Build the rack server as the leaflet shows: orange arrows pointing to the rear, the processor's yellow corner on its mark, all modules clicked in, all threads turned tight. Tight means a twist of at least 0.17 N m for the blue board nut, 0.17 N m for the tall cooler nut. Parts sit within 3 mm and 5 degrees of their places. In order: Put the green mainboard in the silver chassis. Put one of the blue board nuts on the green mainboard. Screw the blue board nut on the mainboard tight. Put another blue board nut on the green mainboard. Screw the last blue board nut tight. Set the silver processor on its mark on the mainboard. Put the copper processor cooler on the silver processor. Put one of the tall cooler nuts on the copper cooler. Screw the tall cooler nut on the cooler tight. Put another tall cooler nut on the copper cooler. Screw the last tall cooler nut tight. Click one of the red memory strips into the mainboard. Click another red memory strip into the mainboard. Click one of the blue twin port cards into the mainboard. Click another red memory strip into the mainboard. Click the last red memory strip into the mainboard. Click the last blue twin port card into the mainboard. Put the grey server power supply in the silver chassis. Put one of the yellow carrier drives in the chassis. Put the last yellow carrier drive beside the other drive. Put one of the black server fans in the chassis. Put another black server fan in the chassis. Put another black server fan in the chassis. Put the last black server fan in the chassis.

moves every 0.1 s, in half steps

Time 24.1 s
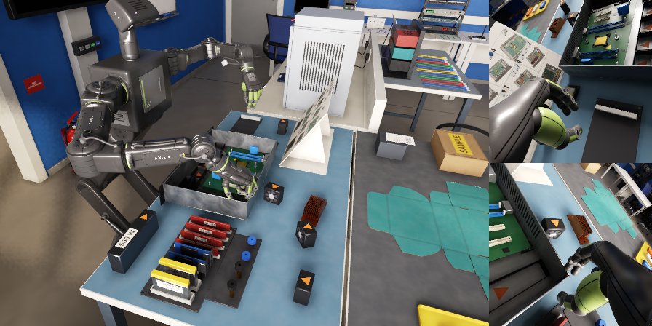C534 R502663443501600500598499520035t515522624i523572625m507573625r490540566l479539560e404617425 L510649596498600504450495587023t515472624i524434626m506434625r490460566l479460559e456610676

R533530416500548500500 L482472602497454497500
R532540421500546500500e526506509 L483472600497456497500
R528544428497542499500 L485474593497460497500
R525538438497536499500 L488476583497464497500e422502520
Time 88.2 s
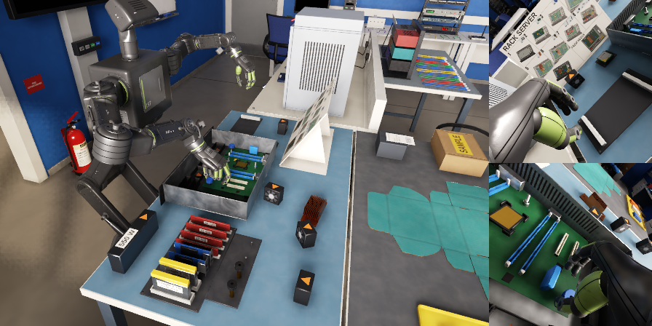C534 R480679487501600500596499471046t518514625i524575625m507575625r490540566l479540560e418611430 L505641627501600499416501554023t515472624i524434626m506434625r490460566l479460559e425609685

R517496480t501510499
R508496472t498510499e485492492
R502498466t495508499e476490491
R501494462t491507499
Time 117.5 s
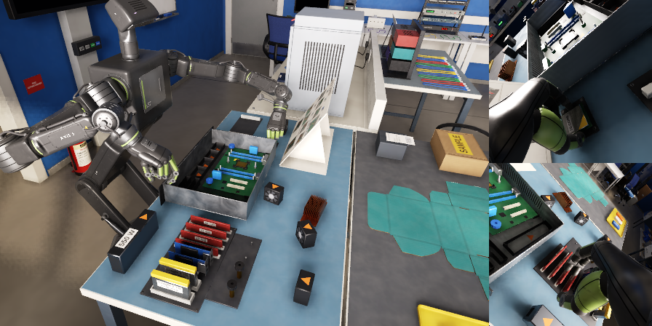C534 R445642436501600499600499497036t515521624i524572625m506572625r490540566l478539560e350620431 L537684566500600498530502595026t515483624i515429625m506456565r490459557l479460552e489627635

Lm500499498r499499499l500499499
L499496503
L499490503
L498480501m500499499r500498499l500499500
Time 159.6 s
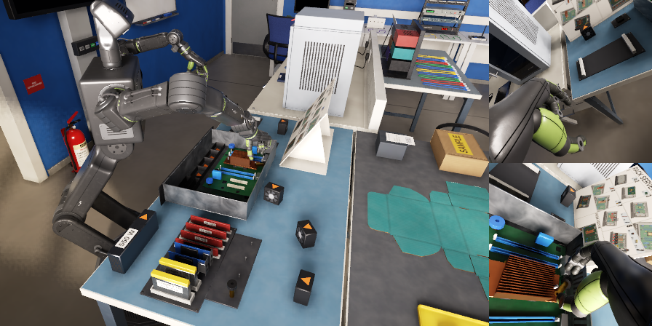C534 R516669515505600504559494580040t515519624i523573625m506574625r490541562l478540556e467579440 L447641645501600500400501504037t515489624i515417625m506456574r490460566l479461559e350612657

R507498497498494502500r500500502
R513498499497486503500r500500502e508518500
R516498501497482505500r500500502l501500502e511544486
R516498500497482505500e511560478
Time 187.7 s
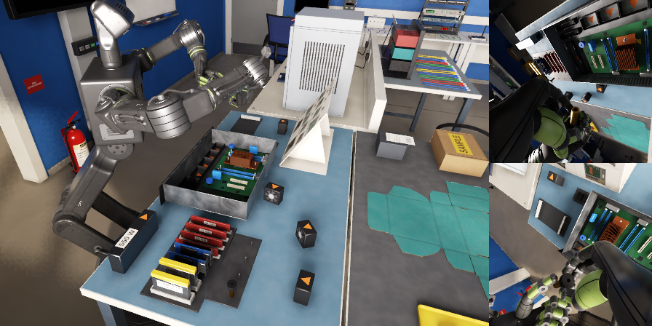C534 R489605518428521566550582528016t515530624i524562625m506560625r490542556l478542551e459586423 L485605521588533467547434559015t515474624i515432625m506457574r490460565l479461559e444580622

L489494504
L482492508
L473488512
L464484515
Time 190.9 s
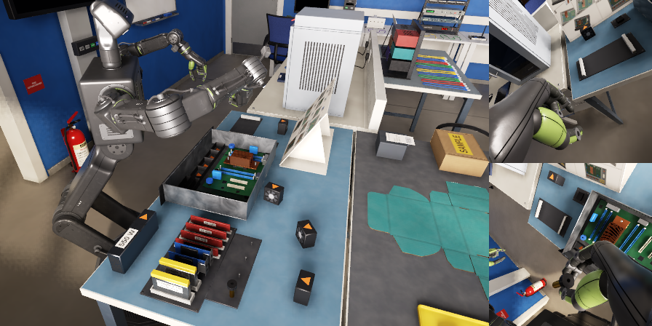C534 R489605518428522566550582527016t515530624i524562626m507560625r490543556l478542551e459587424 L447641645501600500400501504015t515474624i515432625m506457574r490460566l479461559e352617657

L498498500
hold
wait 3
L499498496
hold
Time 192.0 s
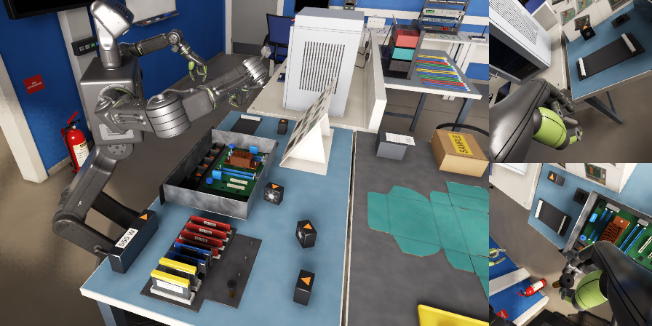C534 R489605518428522566550582528016t515530624i524562626m507560625r490543556l478542551e459587424 L447640645501600501400501505015t515474624i515432625m506457574r490460566l479461559e352617657

R508508500493482492500
R516518501491466486500e533486544
R520528502486452479500e543484563
R523534505486440472500e550488579
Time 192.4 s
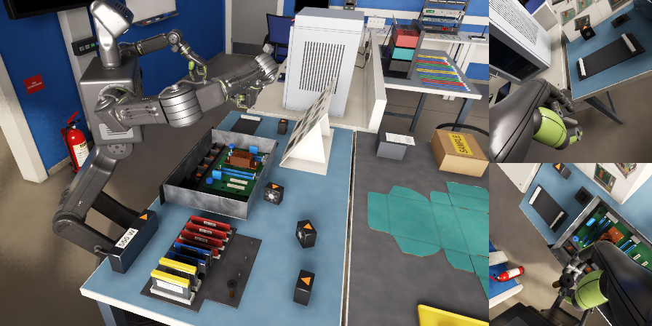C534 R492611518416537540551578536016t515530624i524562626m507560625r490543556l478542551e465584433 L447640645501600501400501505015t515474624i515432625m506457574r490460566l479461559e352617657

R523538507487434468500e547494582 L498498500
R521538507491432465500e539496576
R520540504496430464500e529500566
R518540502502430464500e523502554
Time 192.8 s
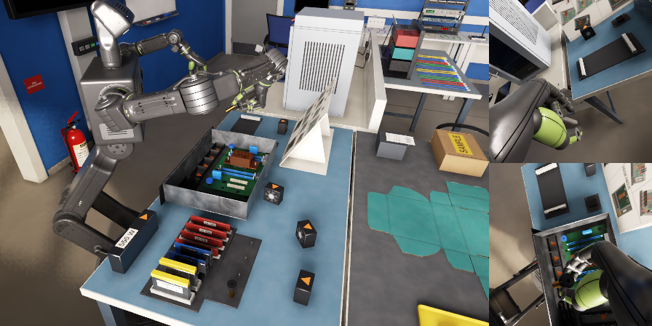C534 R498621518420559493546568557016t515530624i524562626m507560625r490543556l478542551e474583449 L447641645501600501400501504015t515474624i515432625m506457574r490460566l479461559e352617657

R518538502506430464500
R516538500510430465500
R516542500514430466500
R517542498519430469500t503516495m499493497
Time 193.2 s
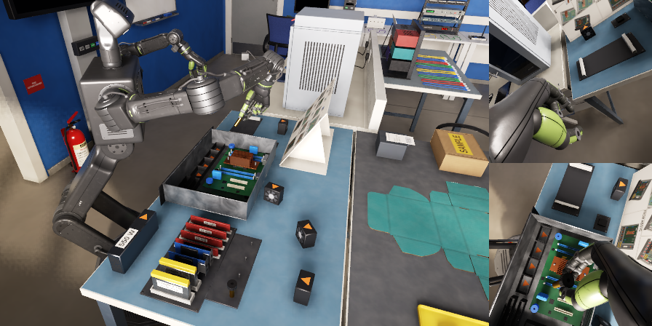C534 R503630517450579464524553582016t515530624i524562626m507560625r490543556l478542551e477586455 L447640645501600501400501504015t515474624i515432625m506457574r490460566l479461559e352617657

R515540495523430472500e504522491
R516540493526432475500e501524484
R516540493529432478500e502534480
R516544491533430483500e502540480
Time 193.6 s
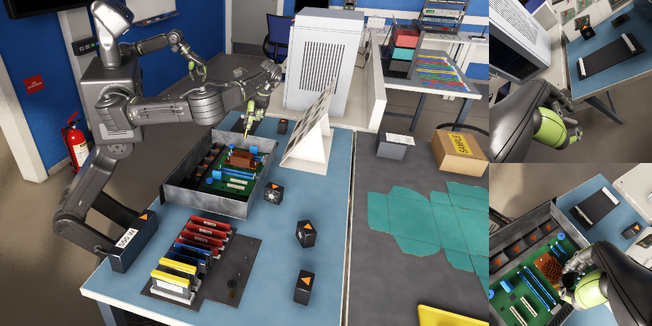C534 R508640516485592465485533593016t516530624i523563626m506560625r490543556l478542551e478592453 L447640645501600501400501505015t515474624i515432625m506457574r490460566l479461559e352617657

R519542490534430487500
R521544488535430491500
R521544488536432496500
R519540488533436499500
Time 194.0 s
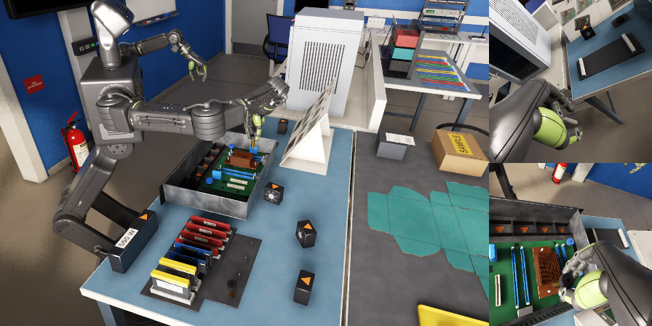C534 R514650515502599487440512579016t516530624i523563626m506560625r490543556l478542551e479603451 L447640645501600501400501504015t515474624i515432625m506457574r490460566l479461559e352617657

R518536492530442503500
R513530495522456503500
R507526495514472503500e508518520
R503526497e504508511
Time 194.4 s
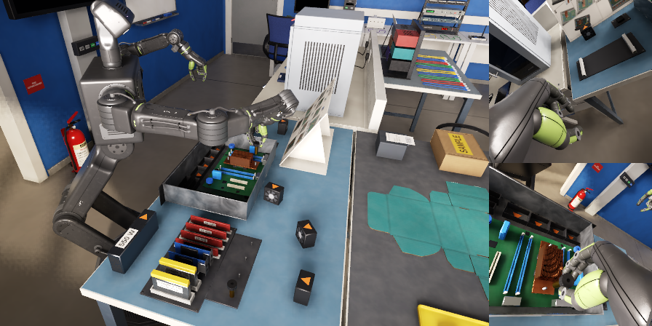C534 R517657515502600503420500560016t516530624i523563626m506560625r490543556l478542551e481610455 L447640645501600501400501504015t515474624i515432625m506457574r490460566l479461559e352617657

R499530496502496500500
R499526496t501515495
R498520498
hold
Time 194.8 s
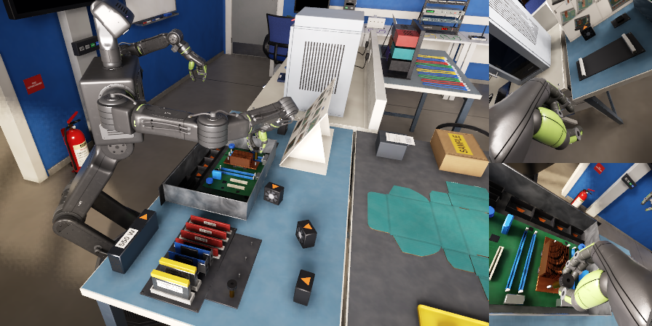C534 R517663515501600503420499560016t516530624i523563626m506560625r490543556l478542551e481613456 L447640645501600501400501504015t515474624i515432625m506457574r490460566l479461559e352617657

R498502498
R498498498
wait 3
R499498496
R500498492
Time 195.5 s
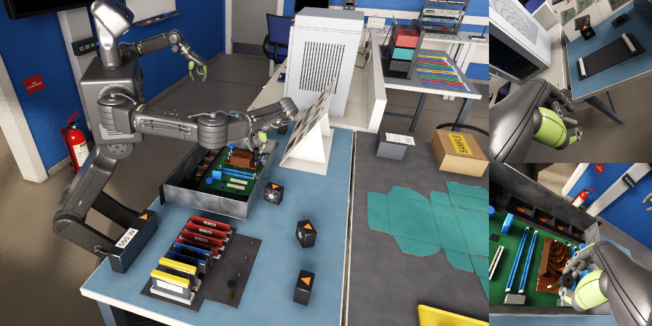C534 R517663515502600503420500560016t516530624i523563626m506560625r490543556l478542551e481613456 L447640645501600501400501504015t515474624i515432625m506457574r490460566l479461559e352617657

hold
hold
hold
R498502500
R498504500t500515495
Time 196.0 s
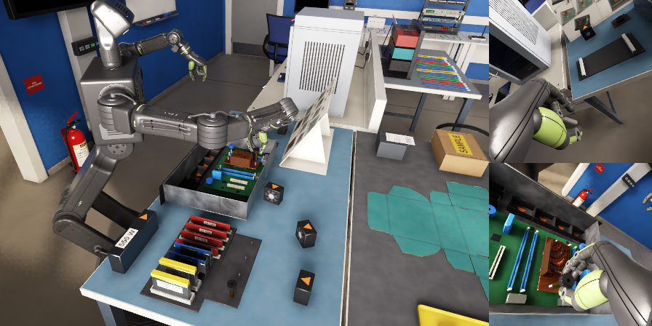C534 R517663515502600503420500560016t516530624i523563626m506560625r490543556l478542551e481613456 L447640645501600501400501505015t515474624i515432625m506457574r490460566l479461559e352617657

R496508499
R496512501
R498514500498500500500
R498514500
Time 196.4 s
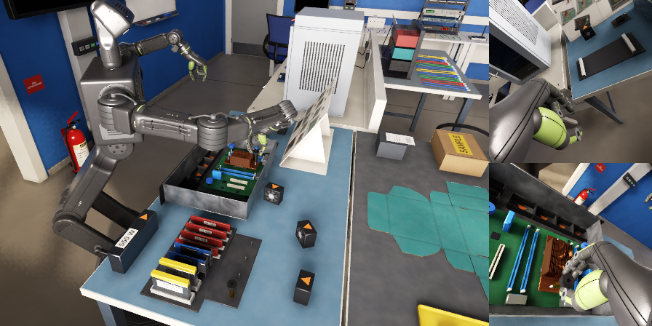C534 R517666515502600502420500560016t515530624i523562625m506560625r490543556l478542551e481614456 L447640645501600501400501504015t515474624i515432625m506457574r490460566l479461559e352617657

R498512500
R498510500
R498506498
R498502498
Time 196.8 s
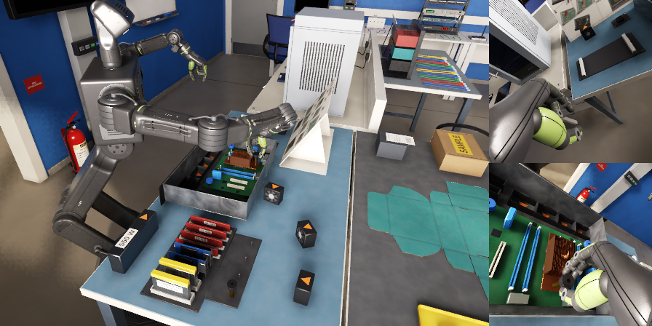C534 R517669515502600502420500560016t515530624i523562625m506559625r490543556l478542551e481616456 L447640645501600501400501505015t515474624i515432625m506457574r490460566l479461559e352617657

hold
hold
hold
R498502500500504500500
R498502500502514500500
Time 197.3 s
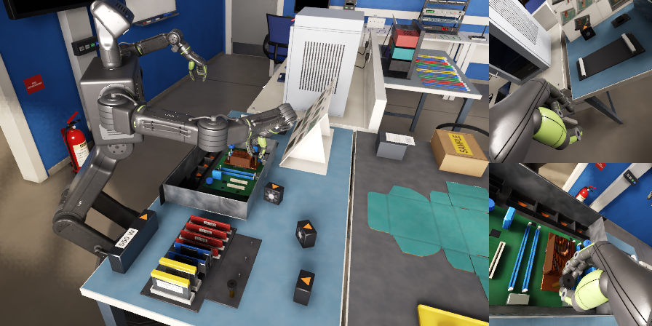C534 R517669515502600502421500562016t515530624i523562625m506559625r490543556l478542551e481616456 L447640645501600501400501504015t515474624i515432625m506457574r490460566l479461559e352617657

R498502498502526500500
R500502498500544500500e487498458
R500502498500562500500
R498502498500572500500
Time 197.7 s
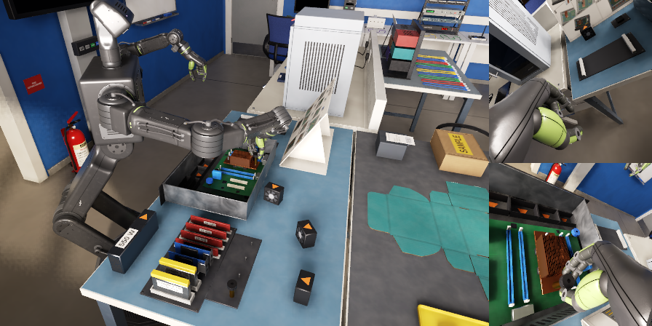C534 R517669515502600501448500586016t514530624i523561625m506559625r490543556l478542551e478615447 L447640645501600501400501505015t515474624i515432625m506457574r490460566l479461559e352617657

R498502498500576498500e466492429
R499502496500578498500t503516496m500495498
R499502496502580500500
R499502496502580500500e473474453
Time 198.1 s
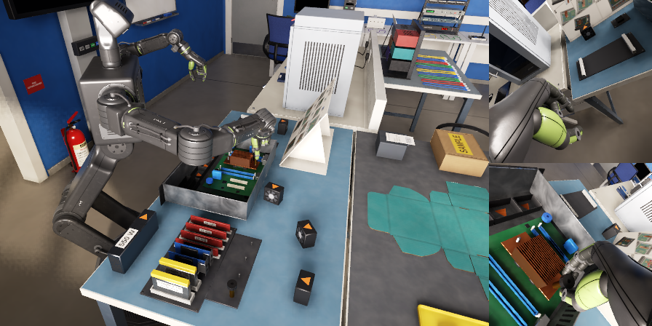C534 R517669515503600500504500600016t514530624i523561625m507559625r490543556l478542551e472613434 L447640645501600501400501504015t515474624i515432625m506457574r490460566l479461559e352617657

R499502496502578500500
R498502498502572500500
R498502498500564500500
R497502497500548500500
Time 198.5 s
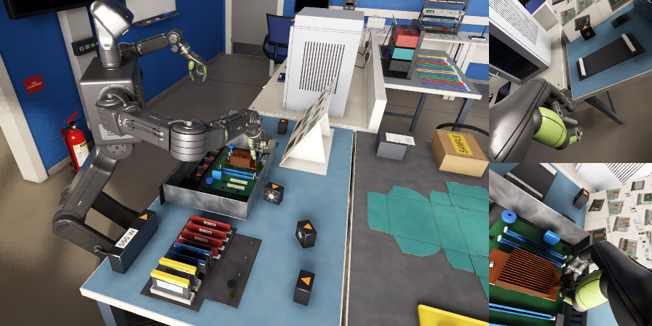C534 R517669515502600499551500586016t514530624i523561625m507560625r490543556l478542551e468607429 L447640645501600501400501504015t515474624i515432625m506457574r490460566l479461559e352617657

R498502498500530498500
R498502498500516500500
Rt504517495
hold
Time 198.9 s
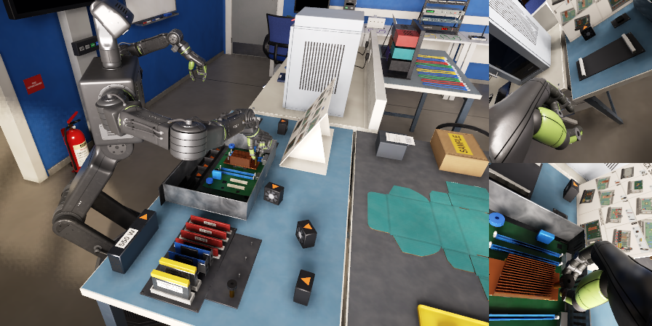C534 R517669515502600499560500580016t514530624i523561625m507560625r490543556l478542551e468606429 L447640645501600501400501505015t515474624i515432625m506457574r490460566l479461559e352617657

hold
Rt502508498i499495499m500497499
Rt499500500i500499500m500499500
Rt500498500i500502500m500502500
Rt500496500i500504500m500504500
Rt501490500i500511500m500514500r500499502l500499501
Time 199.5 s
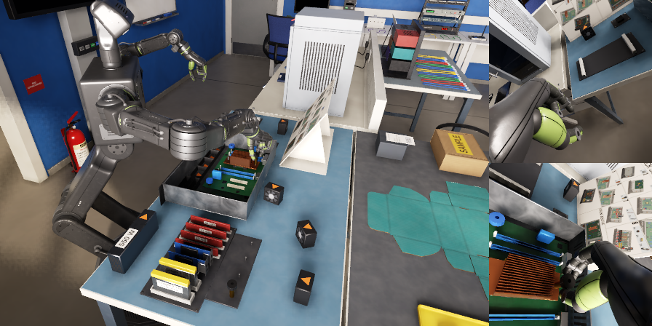C534 R517669515502600498560500580022t514526624i523564626m507563625r490543556l478542551e468606429 L447640645501600501400501504015t515474624i515432625m506457574r490460566l479461559e352617657

Rt501489500i500512500m500515500r500500504l500498505
Rt501494500i500508500m500510500r500499503l500499504
Rm500503500r500498506l501498504
Rr500498505l501499504
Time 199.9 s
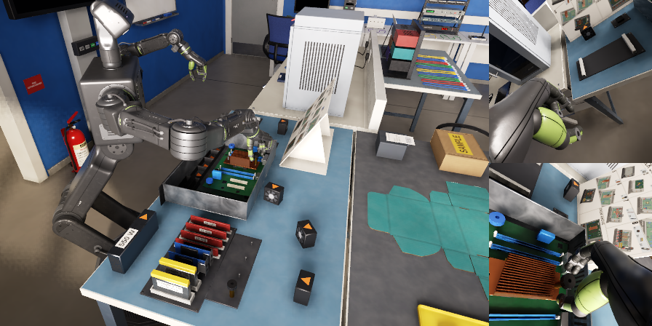C534 R517669515502600499560500580041t515519624i524574626m507575625r490541562l478539555e468606429 L447640645501600501400501504015t515474624i515432625m506457574r490460566l479461559e352617657

Rt500501500r500500504l501499504
R500496498500496500500r500500502
R507496497502490500500r500500502
R513494499504484501500l500500501
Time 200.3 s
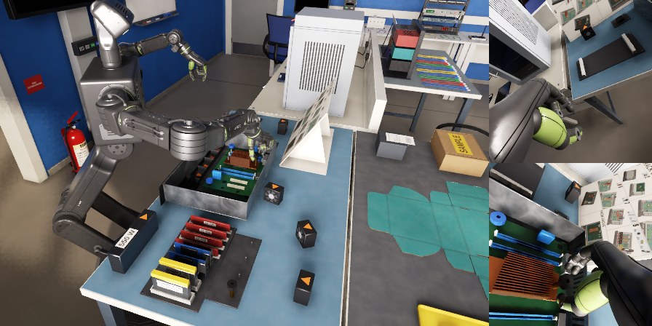C534 R518669515502600499556500583040t515519624i524574626m507575625r490541565l479539559e468607429 L447640645501600501400501504015t515474624i515432625m506457574r490460566l479461559e352617657

R516494500504480501500
R513494499502484500500
hold
R500498498
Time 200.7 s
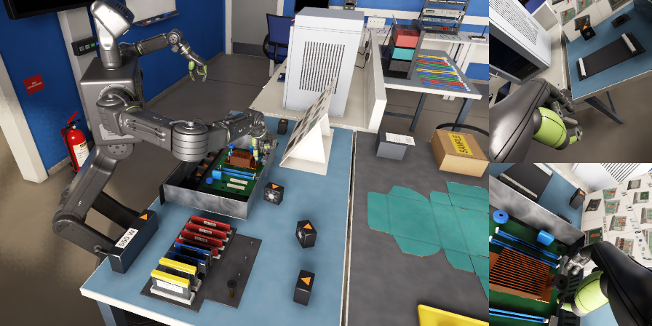C534 R520668515501600501548499588040t515519624i524574626m507575625r490541566l479539559e469608430 L447640645501600501400501504015t515474624i515432625m506457574r490460566l479461559e352617657

hold
hold
R501498504
R502498509
R493496513
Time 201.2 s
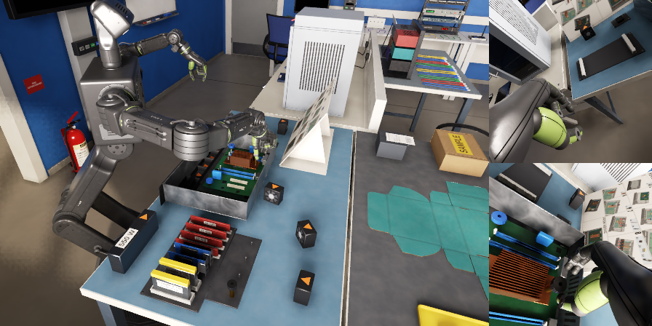C534 R521668516501600501548499588040t515519624i524574626m507575625r490541566l479539559e470608431 L447640645501600501400501504015t515474624i515432625m506457574r490460566l479461559e352617657

R484496517
R478498518e505492507
R477498520t505503500e505492507
R485496523e508494512
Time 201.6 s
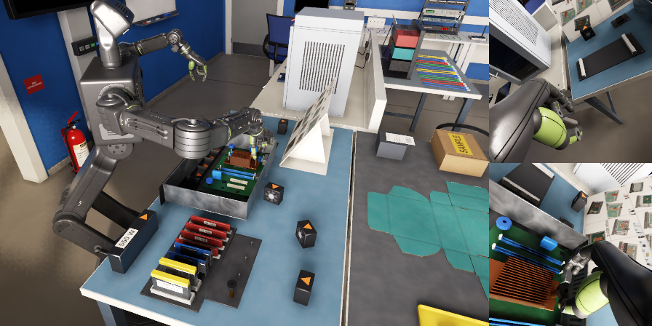C534 R518668519501600500548499588046t510513624i524574626m507575625r490541566l479539559e470606432 L447640644501600501400501505015t515474624i515432625m506457574r490460566l479461559e352617657

R496496526t507508500e511498517
R508496520t505511500e511498517
R517498514t502513499
R526498504t499513499
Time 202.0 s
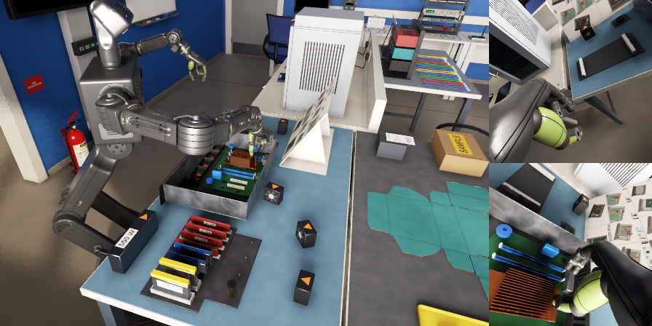C534 R518668523501600501548499588043t522516625i524574626m507575625r490541566l479539559e472606435 L446640645501600501400501504015t515474624i515432625m506457574r490460566l479461559e352617657

R530496494t495510499
R531494488t492505499
R528492484t491499500
R516488475t495495500
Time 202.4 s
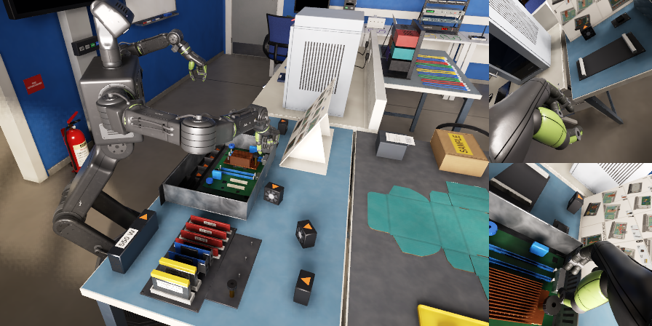C534 R524667522501600501548499588033t516527624i524574626m507575625r490541566l479539559e473607437 L447641645501600501400501504015t515474624i515432625m506457574r490460566l479461559e352617657

R501488467t499493501
R482500471
R469510481
R470510497
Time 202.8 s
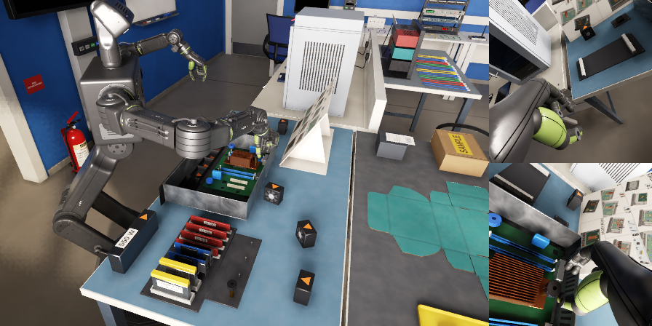C534 R522667517501600501548499588039t514520624i524574626m507575625r490541566l479539559e470607432 L447640645501600501400501505015t515474624i515432625m506457574r490460566l479461559e352617657

R475504511t501499500
R478500518t502500500
R479498520e505492507
R485498523t506505500e508492512
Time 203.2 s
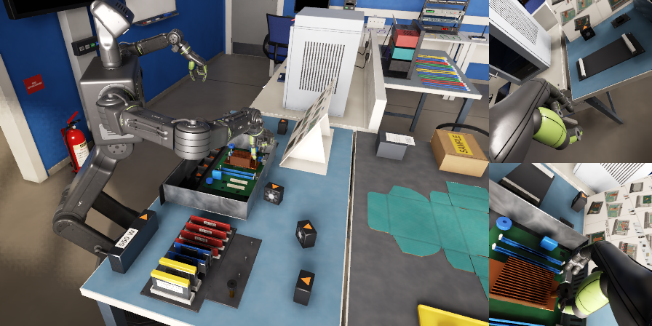C534 R518668519501600501548499588046t511513624i524574626m507575625r490541566l479539559e470607432 L447640644501600501400501505015t515474624i515432625m506457574r490460566l479461559e352617657

R496496526t507508500e509494514
R507496522t505511499
R519496514t502512499
R526496504t499512499
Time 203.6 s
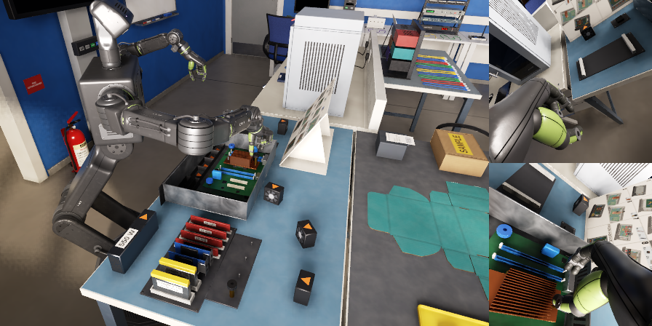C534 R518668523501600501548499588043t521517625i524574626m507575625r490541566l479539559e472606435 L446640645501600501400501504015t515474624i515432625m506457574r490460566l479461559e352617657

R530496494t495509499
R533494489t492505499
R530492484t491499500
R516490475t494496501
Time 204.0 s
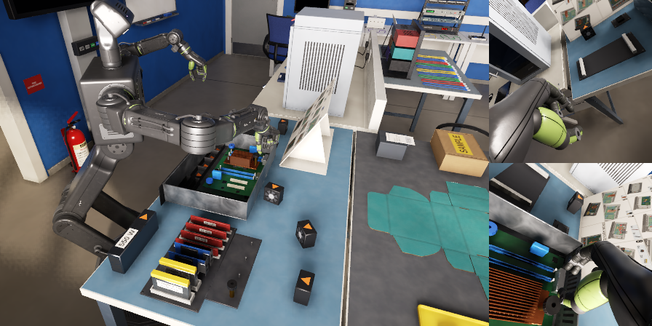C534 R524667522501600501548499588033t516526623i524574626m507575625r490541566l479539559e473607437 L447640645501600501400501504015t515474624i515432625m506457574r490460566l479461559e352617657

R501488467t498494501
R482498469t500494501
R469510481t501496500
R470510497
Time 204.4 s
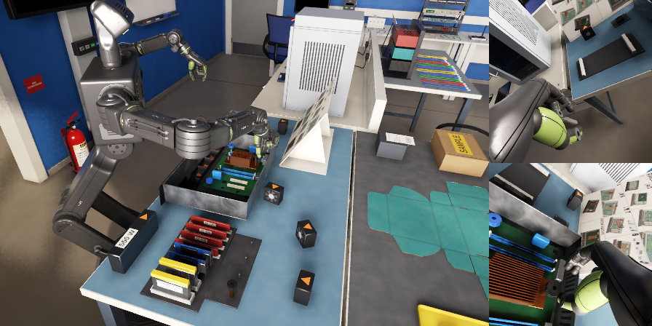C534 R522667517501600501548499588039t514520624i524574626m507575625r490541566l479539559e470608432 L447640645501600501400501505015t515474624i515432625m506457574r490460566l479461559e352617657

R477504511
R480500518t502501500e505492507
R479498520e505492507
R485496523t506505500e508496512
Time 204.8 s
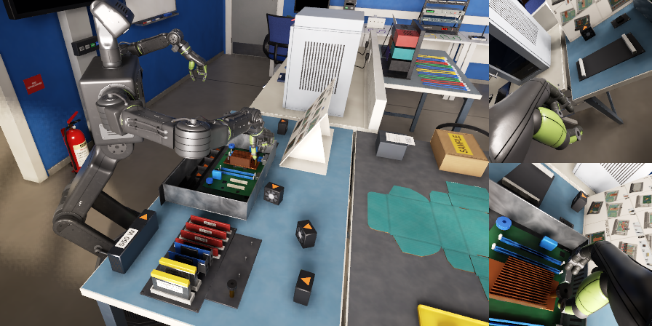C534 R518668519501600501548499588046t511513624i524574626m507575625r490541566l479539559e470607432 L447640644501600501400501505015t515474624i515432625m506457574r490460566l479461559e352617657

R496496526t507508500e511496517
R507496522t506511500
R519496514t502513499
R526496504t499512499
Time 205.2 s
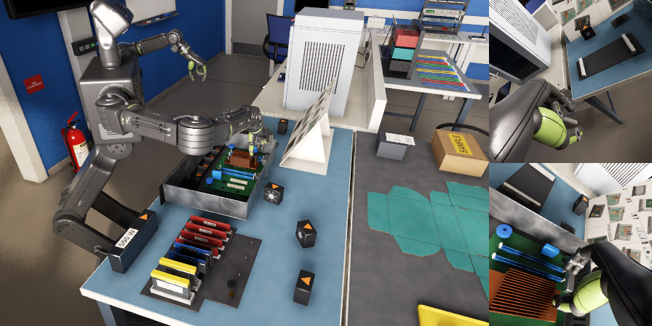C534 R518668523501600501548499588043t522517625i524574626m507575625r490541566l479539559e472606435 L446640645501600501400501504015t515474624i515432625m506457574r490460566l479461559e352617657

R530496494t495510499
R531494488t492504499
R528492484t491499500
R515490477t496495500
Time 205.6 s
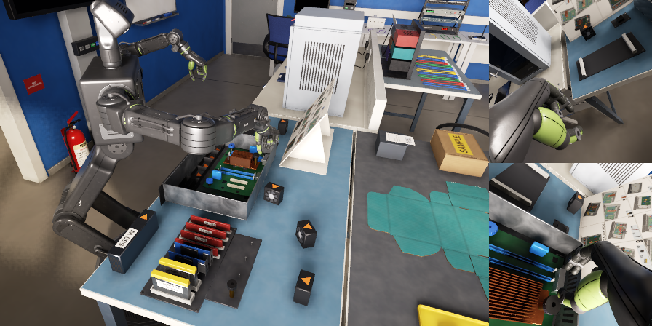C534 R524667522501600501548499588033t516526624i524574626m507575625r490541566l479539559e473607437 L447640645501600501400501504015t515474624i515432625m506457574r490460566l479461559e352617657

R501490467t499494501
R484498470t500494501
R472508479
R470510497
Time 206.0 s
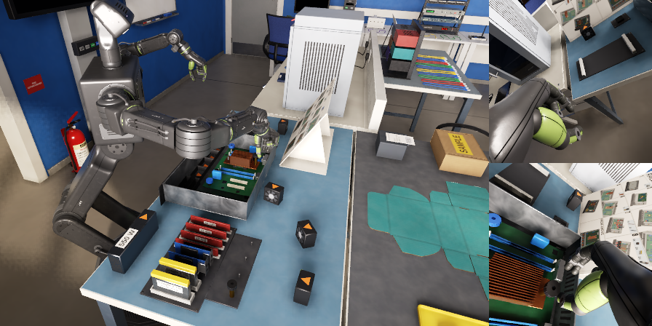C534 R522667517501600501548499588039t514520624i524574626m507575625r490541566l479539559e470607432 L447640645501600501400501505015t515474624i515432625m506457574r490460566l479461559e352617657

R475504511t501499500
R478500518
R479498520t504502500e505492507
R485498523t506505500e509492514
